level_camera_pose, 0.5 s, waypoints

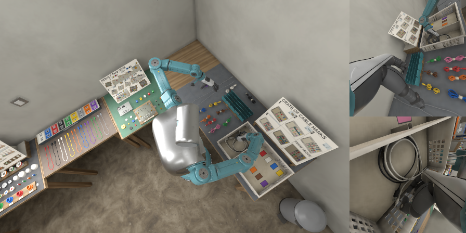R 313 1411 394, 1 69 73, -86 38 -34, 6, tips 17 31 107, 18 60 108, 7 44 68. L 74 1142 691, 0 100 0, -96 0 27, 96, tips 15 12 123, 21 -106 124, 4 -106 125. Base. Camera 1450, -16 91 38, 98 17 0
R578853349501569573414538466006t500500500i500500500m500500500 L519785423500600500404500527096t500500500i500500500m500500500 B500500500

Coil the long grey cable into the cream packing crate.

R575819344501569573414538465011t500498499i500505500m500500506
